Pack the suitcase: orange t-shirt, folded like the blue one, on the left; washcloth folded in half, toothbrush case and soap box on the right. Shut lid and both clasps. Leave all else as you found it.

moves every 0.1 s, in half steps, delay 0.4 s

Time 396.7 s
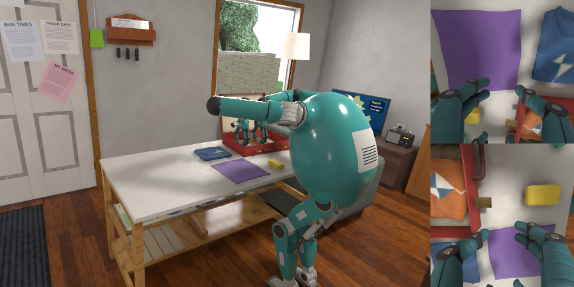C521 R580640644500600500553500415042t500470645i512529646m488529647e639576689 L551640626500600501448500585042t500530645i512471647m488471647e511573562

R483530458 L477534450
R483530463500498500500 L478534454500498500500
R485530463 L478532459
R488526468e479510474 L481530462
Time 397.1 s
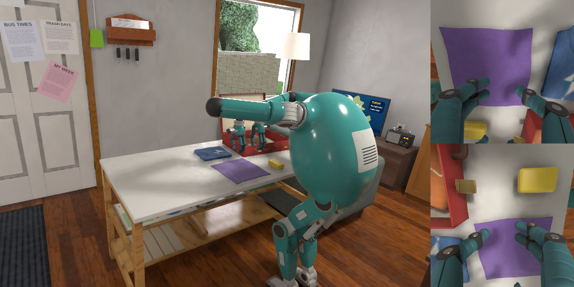C521 R576646633500600500553500415042t500470645i512529646m488529647e631580682 L545645613501600500446500584042t500530645i512471647m488471647e511571548

R488524473 L484526467
R489522477 L486522472499498502500
R492518480500498500500 L487520476
R496510488 L494512487
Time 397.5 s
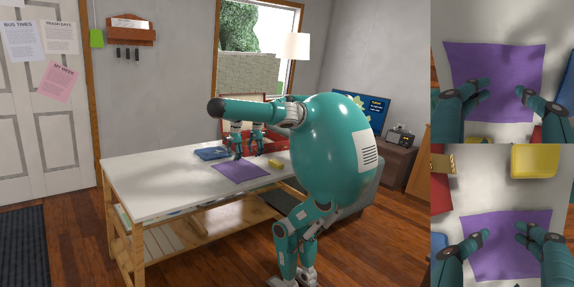C521 R572653624500600500554500416042t500470645i512529646m488529647e625585675 L540653602500600500446500584042t500530645i512471647m488471647e513569537

hold
L500500500
hold
hold
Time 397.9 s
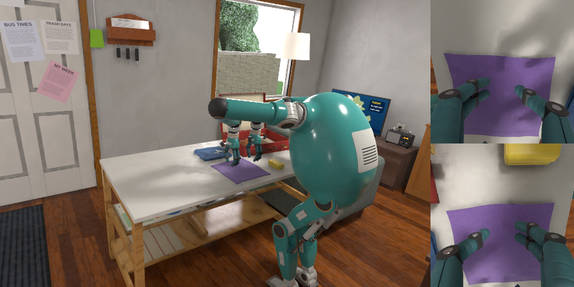C521 R570658619500600500555500416042t500470645i512529646m488529647e622587670 L537658596500600500445500583042t500530645i512471647m488471647e514568532

R500506500 L500508500
R499516502 L500516500
R499522502 L500522500
R499526502 L501526498
R499526502499500502500 L499526497e497510508
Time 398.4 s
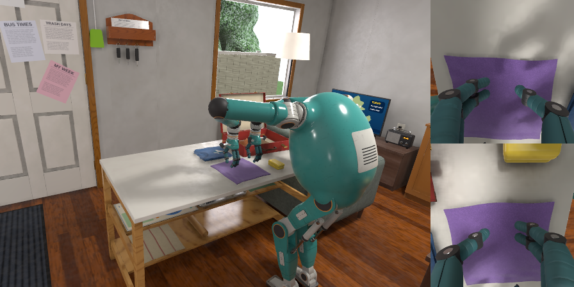C521 R569658618500600500555500417042t500470645i512529646m488529647e621587670 L536659596500600500445500583042t500530645i512471647m488471647e514568531

R500526500 L499526497e497508508
R500522500 L500522500e497508508
R500518500 L500518500
R500512500 L500510500
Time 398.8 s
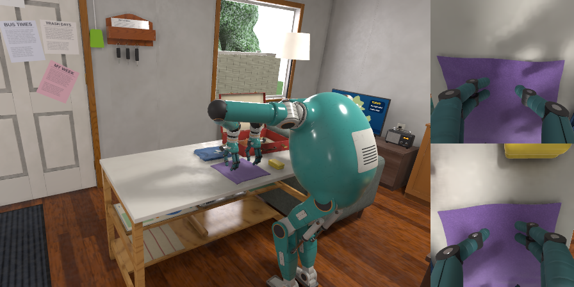C521 R569664619500600500555500417042t500470645i512529646m488529647e622591669 L536665595500600500445500583042t500530645i512471647m488471647e513571533

hold
hold
L500500500
R500502500 L500502500
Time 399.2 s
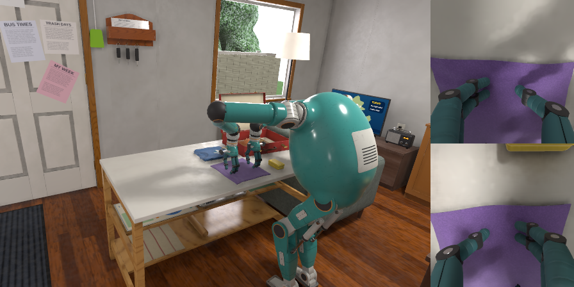C521 R569668619500600500555500417042t500470645i512529646m488529647e622593669 L536668595500600500445500583042t500530645i512471647m488471647e513573534

R500504500 L500504500
R500506500 L500506500
R500506500 L500506500
R500506500 L500506500
R500506500 L500506500
R500506500
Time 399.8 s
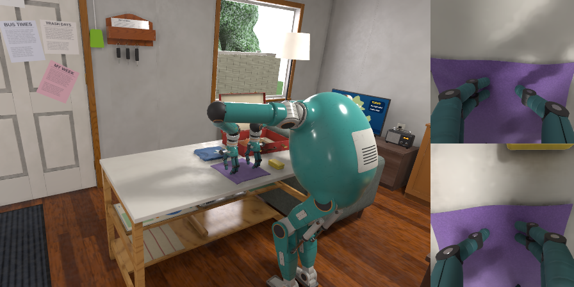C521 R569668619500600500555500417042t500470645i512529646m488529647e622593668 L536669595500600500445500583042t500530645i512471647m488471647e513573534

R500506500
hold
L500506500
Rt500501500m500501500 L500506500501500498500m500499500
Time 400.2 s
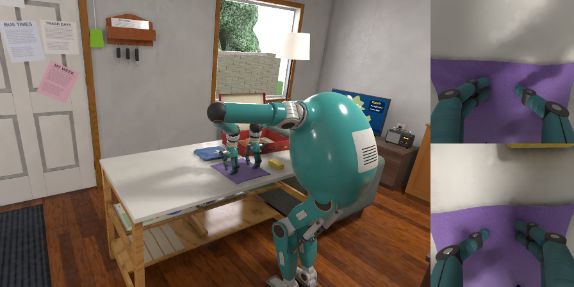C521 R569669619500600500555500417042t500470645i512529646m488529647e622594668 L536670595500600500445500583042t500530645i512471647m488471647e513574535

Ri500501501
L500504500500500500500
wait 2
Rt500505500i500495500m500496500 Lt500496500i500505500m500504500
L500506500
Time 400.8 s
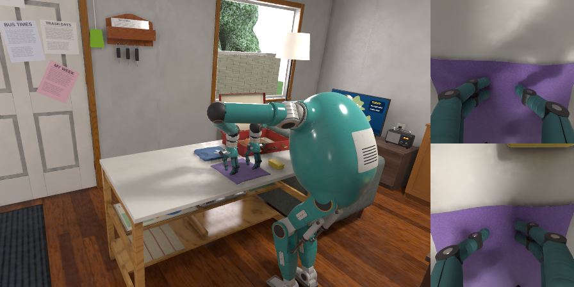C521 R569670619499600500555500417042t500470645i512529646m488529646e622594668 L536670595501600500445500583042t500530645i512471646m488471646e513574535

Rt500505500i500495500m500496500 Lt500496500m500504500
Rt500505500i500495500m500496500 Lt500496500i500505500m500504500
Rt500505500i500495500m500496500 Lt500496500m500504500
Rt500505500i500495500m500496500 L498504499t500496500i500504500m500504500
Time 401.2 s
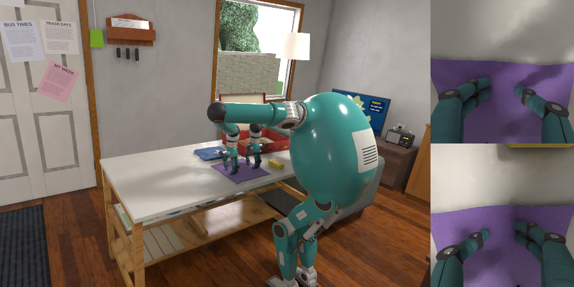C521 R569669619500600500555500417039t500472645i512527647m488528646e622594668 L536670595500600500445500583039t500529645i512473646m488472646e513574535

Rt500505500i500495500m500496500 Lt500496500i500504500m500504500
Rt500505500i500495500m500496500 Lt500496500i500504500m500504500
Rt500505500m500496500 L500506500t500496500i500504500m500504500
Rt500505500i500496500m500496500 Lt500496500i500504500m500504500
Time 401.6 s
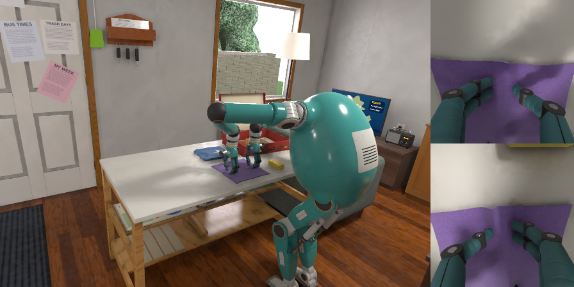C521 R569669618499600500555500417029t500477645i512523646m488523646e622594668 L537670595500600500445500583031t500525645i512477646m488476646e513574535

Rt500505500i500496500m500496500 Lt500496500i500504500
Rt500505500i500496500m500496500 Lt500496501i500504501m500504501
Rt500505500i500496500m500496500 Lt500496501i500504501
Rt500505500i500496500m500496500 Lt500495500i500504500m500504500
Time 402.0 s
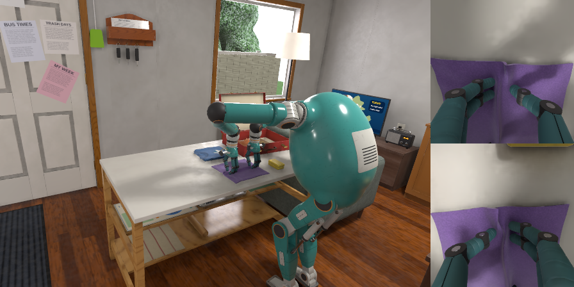C521 R569669618499600500555500417019t500482645i512518646m488519646e622594668 L537670595500600500445500583023t500521645i512481646m488480646e513574535

Rt500505500i500496500m500496500 L498506499t500494500i500505500m500505500
Rt500505500i500496500m500496500 Lt500494500i500505500m500505500
Rt500501500i500495500m500495500 Lt500495500i500505500m500505500
Ri500495500m500495500 Lt500494500i500505500m500505500
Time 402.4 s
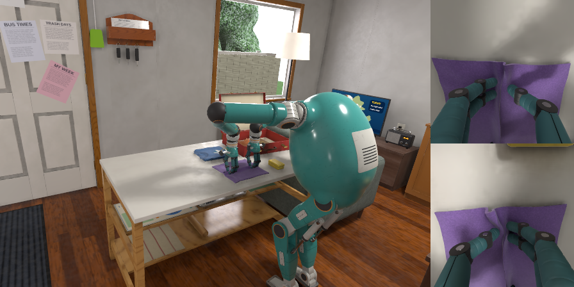C521 R569669619499600500555500417011t500487645i512514646m488516646e622594668 L537670595500600500445500583016t500517646i512484647m488484647e513574535

Rt500499500i500494500m500494500 Lt500494500i500506500m500505500
Ri500494499m500493499 L498504499t500499500m500506500
Ri500493499m500493499 Lt500500499i500502499m500507499
R499506504i500498499m500492499 Lm500508499
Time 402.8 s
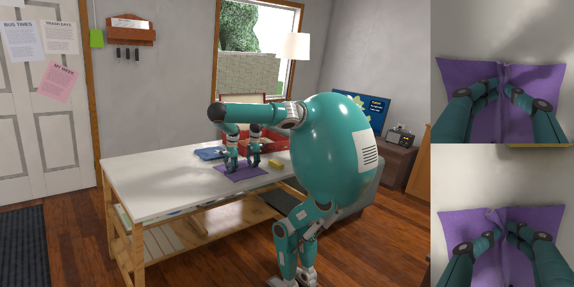C521 R569669618499600500555500417007t500489646i512512647m488513647e622594668 L537670595500600500445500583006t500511646i512488647m488488647e513574535

Ri500499499 L498506499t500496499i500503499m500503499
Rm500492499 Lt500487495i500510497m500509496
Rt500510496i500491497m500491496 Lt500479490i500517493m500515492
R501504504t500519491i500484493m500485492 Lt500474485i500521490m500521489
Rt500525486i500478490m500480488
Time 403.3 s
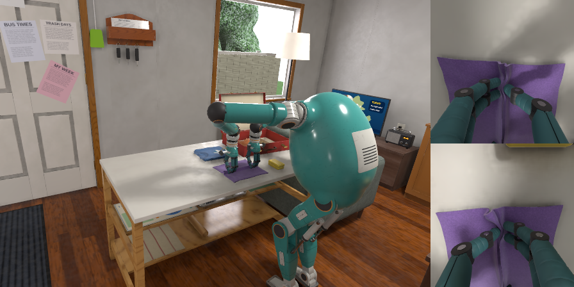C521 R569669618499600499555500417005t500488646i512510648m488510648e622594668 L537669595500600500445500583004t500511646i512489647m488491648e513574535

R501506503i500480490m500480489
L499506497m500520490
hold
R499506502
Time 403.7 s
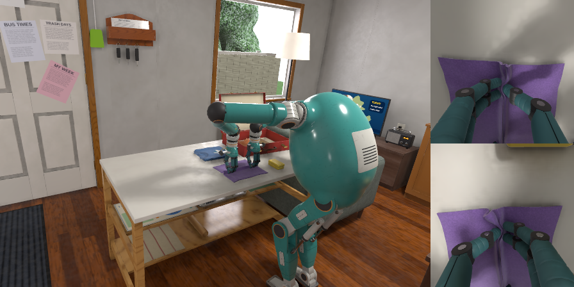C521 R569669618499600500555500417000t500490645i512508647m488507647e622594668 L536670595500600500445500583001t500509646i512491647m488491647e513574535

hold
R501506503
hold
hold
hold
hold
hold
hold
hold
R501504503
hold
R501506503
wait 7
R501500503 L498500499
R501492503 L498494499
R499486502 L498486499
R499480502 L500478500
R501476503 L500476500
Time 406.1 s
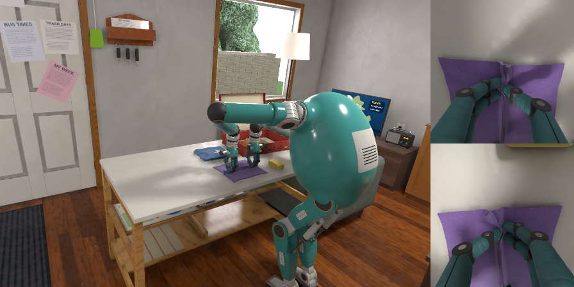C521 R569669618499600500555500417000t500490645i512508646m488507647e622594668 L537670595500600500445500583001t500509646i512491647m488492647e513574535

R501474503 L498476499
R499472502 L497472501
R499472504 L499470502
R501470504 L499470502
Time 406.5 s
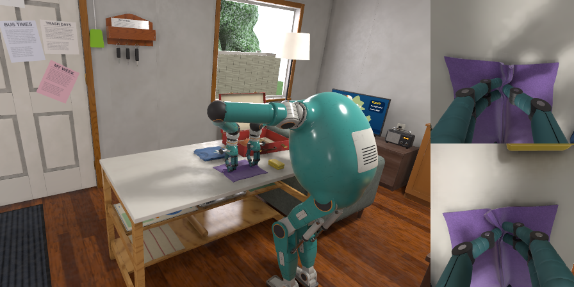C521 R569666619499600500555500417000t500490645i512508646m488507647e622592669 L536667595500600500445500583000t500509646i512492647m488492647e513572534

R501468504 L499468504
R499466504 L497466503
R499466504 L497466503
R501466504 L499466504
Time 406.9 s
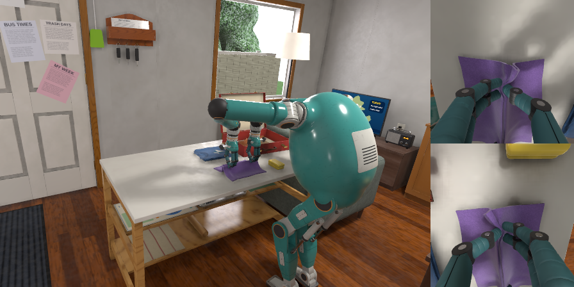C521 R569660619499600500555500417000t500490645i512508646m488507647e622589670 L536661596500600500445500583000t500509646i512492647m488491647e514569532

R500466506500502500500 L500466506
R499466508500504500500 L497464509500502500500
R501466509501504498500 L495466513500504500500
R501466509501504498500 L495466515500506500500
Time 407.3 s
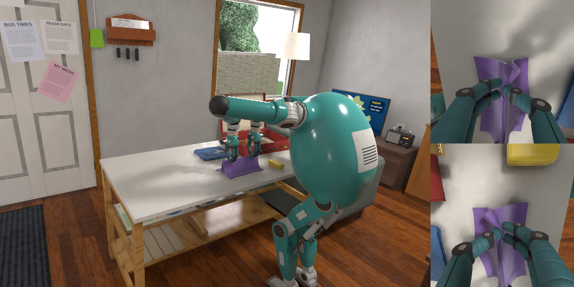C521 R569653620499600500555500417000t500490645i512508646m488507647e622585671 L536653596500600500445500584000t500509646i512492647m488491647e515565531

R501466511500506500500 L495468515500506500500
R501468511500506500500e504476508 L495468515498506499500
R501470511500506500500e502476505 L496470518500506500500
R501472511500506500500 L494472517500506500500
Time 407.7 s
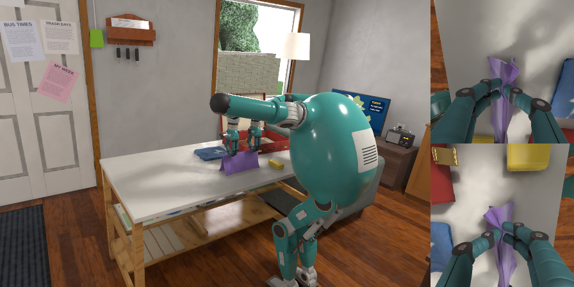C521 R569645621500600500554500416000t500490645i512508646m488507647e623581673 L536645598500600500446500584000t500509646i512492647m488491647e515562530

R501474509500506500500 L495476515
R499478508500506500500 L495478515500504500500
R500482506 L496482511500504500500
R501490504501502498500 L498490506
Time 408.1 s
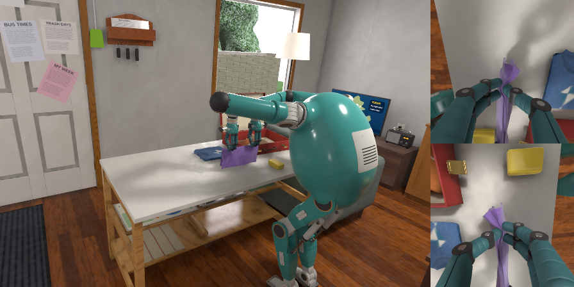C521 R569638624499600500550500413000t500490645i512508646m488507647e623576674 L535638602500600500450500587000t500509646i512492647m488492647e515561532

hold
hold
hold
hold
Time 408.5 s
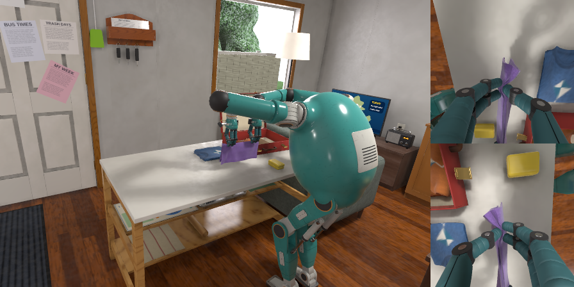C521 R569633625499600500547500412000t500490645i512508646m488507647e624573675 L534633605501600500453500588000t500509646i512492647m488492647e515561534

hold
hold
hold
hold
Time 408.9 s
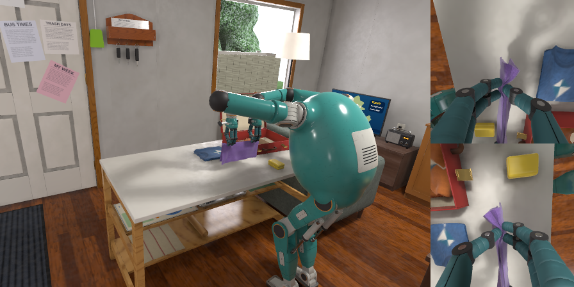C521 R569632625500600500546500411000t500490645i512508646m488507647e624573675 L534632605501600500453500588000t500509646i512492647m488492647e515561534

hold
hold
hold
hold
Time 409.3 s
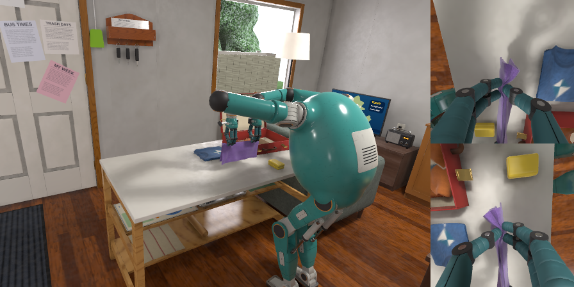C521 R569632625500600500546500411000t500490645i512508646m488507647e624573675 L534632605501600500453500588000t500509646i512492647m488492647e515561534

hold
hold
hold
hold
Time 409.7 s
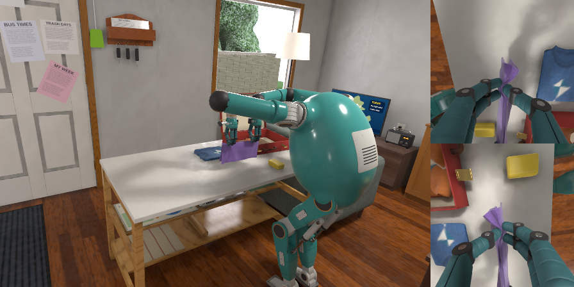C521 R569632625500600500546500411000t500490645i512508646m488507647e624573675 L534632605501600500453500588000t500509646i512492647m488492647e515561534

hold
hold
hold
R501496503499504502500 L499496510501504503500
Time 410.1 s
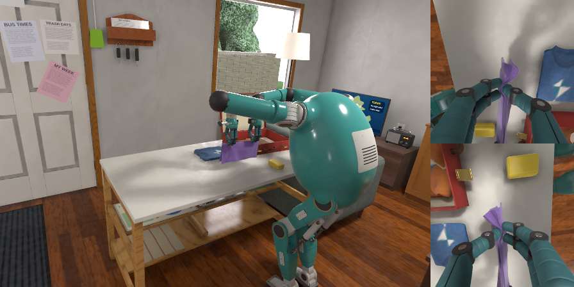C521 R569632625500600500546500411000t500490645i512508646m488507647e624573675 L534632605501600500453500588000t500509646i512492647m488492647e515561534

R501492504499506502500 L496492518501508504500
R501490509502508501500 L497490522501508503500
R501488511502510501500 L497488522501508503500
R502486511501510503500 L496486524501510503500
R502484513501510503500 L495486526501512503500e497498522
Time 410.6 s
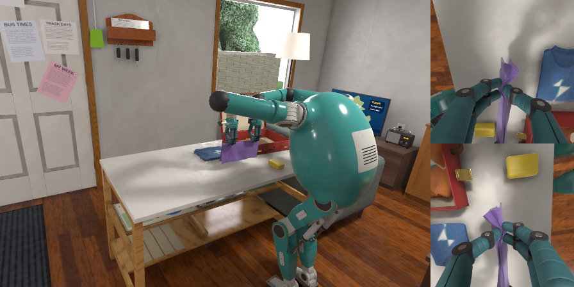C521 R569632625499600500545500411000t500490645i512507646m488507647e624573675 L534632606500600500455500589000t500509646i512492647m488492647e514561535

R501484515503512503500 L496484530501512503500
R503484516503514503500 L495482532503512503500
R503482516503514503500 L497482535503514503500
R502482518504516501500 L496482537503516503500
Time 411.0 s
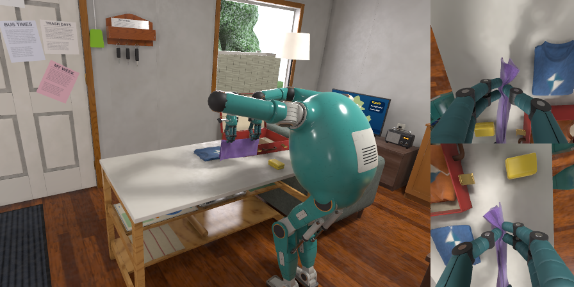C521 R569629628498600501539501408000t500490645i512507646m488507647e626571677 L533629611498600501461498592000t500509646i512492647m488492647e513562539

R502482518504516501500 L495484540503516503500
R502484518503516503500 L496484541503516503500
R504484520503518503500 L498484544503518503500
R503484522504518501500 L497484546505518504500
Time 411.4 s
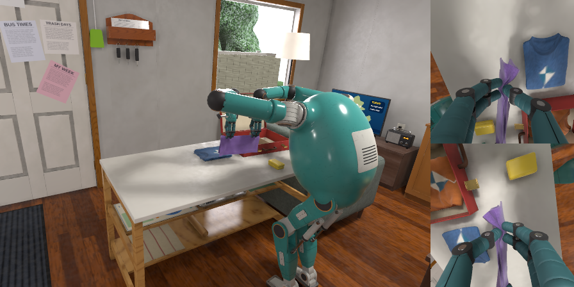C521 R569625631496600503530504405000t500490645i512507646m488507647e627569679 L532626618496600503470496595000t500509646i512492647m488492647e512562545

R503486522504518501500 L497486546506518502500
R504490520504520501500 L499490546506520502500
R503492522504522501500 L498490548505520504500
R503492522506520502500e507484504 L500492551505520504500
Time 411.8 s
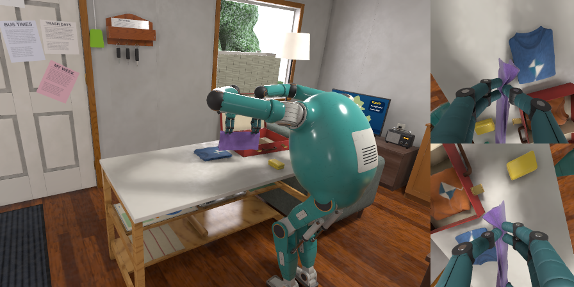C521 R570622635494600506517507402000t500490645i512507646m488507647e629566680 L531622627495600506483493598000t500509645i512492647m488492647e511564553

R503494522506520502500 L501492551504520501500e505500542
R503494522506522502500 L501494551504520501500
R502494524504522501500 L501492551506522502500
R502494524504520499500 L503496552506522502500
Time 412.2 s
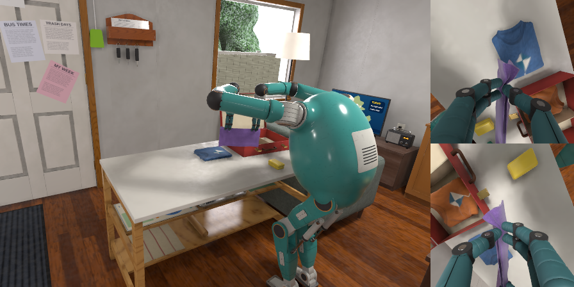C521 R570619640494599510503510401000t500490645i512507646m488507647e631564682 L531619638494599510498489599000t500509645i512492647m488492647e511565560

R501494522504520499500 L503494552506520502500
R501496522506522500500 L504494550506520502500
R501496522506522500500 L506496551506520502500
R501496522504520499500 L507496549506520500500
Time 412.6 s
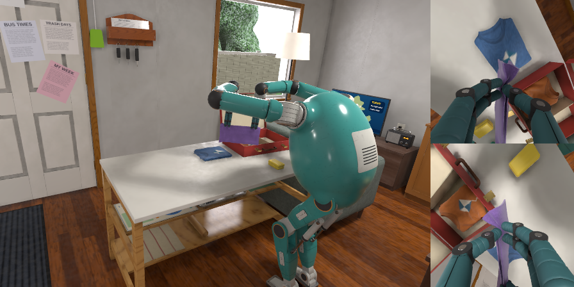C521 R571617645495599515487514402000t500490645i512507646m488507647e632562683 L532618649495599514514487598000t500508645i512492647m488492647e512566569

R501496522504520499500 L507496549506520500500
R501498522504520499500 L507498547506520500500
R500498519504518499500 L506498544504518499500
R500498519504516499500 L507498542504516501500
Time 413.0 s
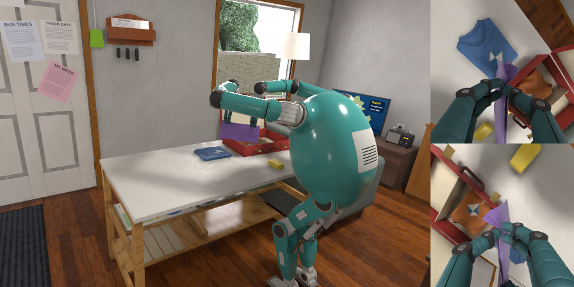C521 R571616651497598519471518406000t500490645i512507646m488507647e633560683 L533617661497598519529483594000t500508645i512492647m488492647e514567578

R500500517503516499500 L508498539504516501500
R500500517503516499500 L507500536504514499500
R499500515503514499500 L505498534504514499500
R500500513503512499500 L506498532504512499500
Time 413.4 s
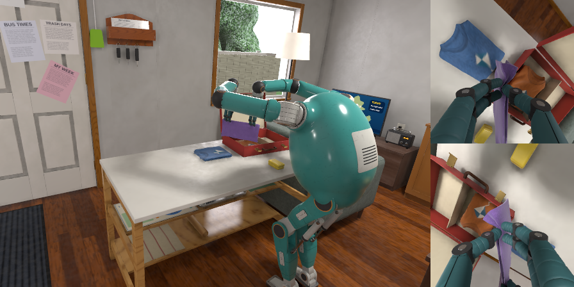C521 R571615656500597523458521412000t500490645i512506646m488507647e633560683 L535616671501598522543480588000t500508645i512492647m488493647e517569586

R501500511503510499500 L505500527504510499500
R499500508502510501500 L505500523502510501500
L502500513502506501500
hold
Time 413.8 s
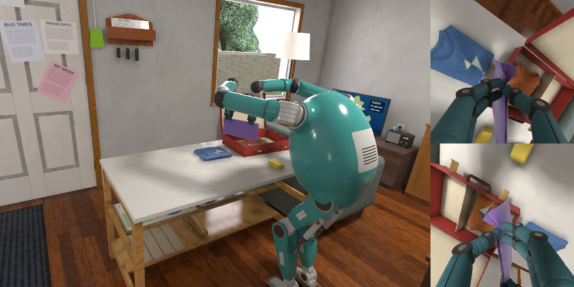C521 R570615660503597525448523418000t500490645i512506646m488506647e633559682 L537616679504597524552477582000t500508645i512492647m488493647e520570592

R501502498
hold
hold
hold
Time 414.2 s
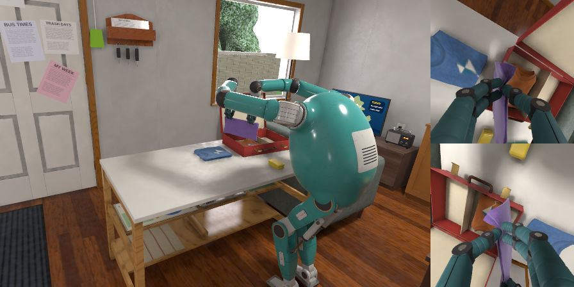C521 R570615662505596526442524422000t500490645i512506646m488507647e633559682 L538616684506597525558476578000t500508645i512492647m488493647e522570596

B500499496
B501498485
L500500500 B503497470
B505496455
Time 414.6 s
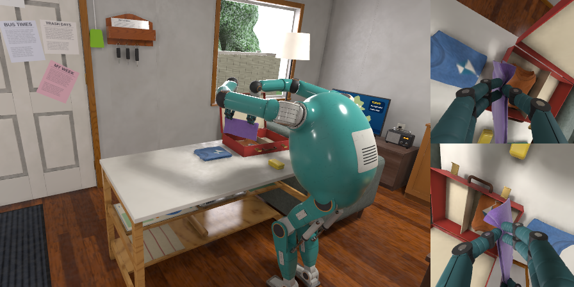C521 R570615662505596526442524422000t500490645i512506646m488506647e633559682 L538616684506596526558476578000t500508645i512492647m488493647e522570596

B506495444
B506494436
B506493432
B506492429
